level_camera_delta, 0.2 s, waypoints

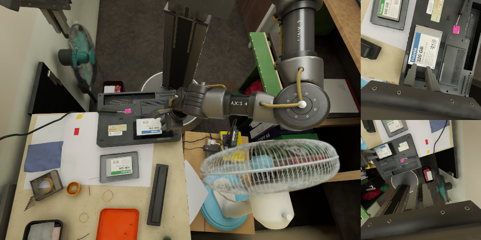R -275 413 419, -1 100 0, -100 -1 -3, 10. L 5 725 271, -34 94 -4, -11 0 99, 23. Base. Camera 1529, 9 92 37, 99 -10 0

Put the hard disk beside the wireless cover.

R499500500500500500490 L452500499500500500491 B500500500
